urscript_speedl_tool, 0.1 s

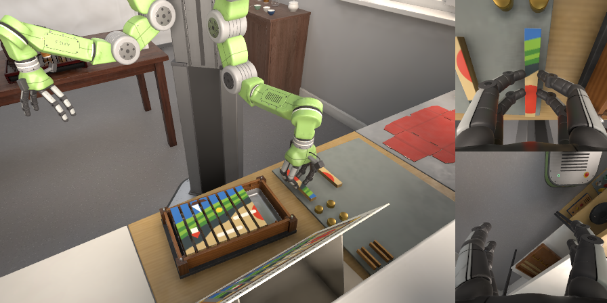R -597 486 859, 0 100 0, 96 0 -28, 126, tips 18 -74 147, 18 74 147, -18 74 147, -18 -74 147. L 205 687 721, 0 100 0, -89 0 -46, 17, tips 19 17 146, 18 -16 146, -18 -16 146, -18 17 146. Base. Camera 721, -2 61 79, 100 3 0

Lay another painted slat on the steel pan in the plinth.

speedl(in_tool([0.000, 0.000, 0.000, 0.00, 0.00, 0.00]), a=5) # right
rq_move(0) # right
set_thumb([0.000, 0.000, 0.000]) # right
set_index([0.000, 0.000, 0.000]) # right
set_middle([0.000, 0.000, 0.000]) # right
set_ring([0.000, 0.000, 0.000]) # right
speedl(in_tool([0.002, 0.020, -0.157, -0.13, 0.01, -0.35]), a=5) # left
rq_move(250) # left
set_thumb([0.000, 0.000, 0.000]) # left
set_index([0.000, 0.000, 0.000]) # left
set_middle([0.000, 0.000, 0.000]) # left
set_ring([0.000, 0.000, 0.000]) # left
set_base([0.000, 0.000, 0.00])
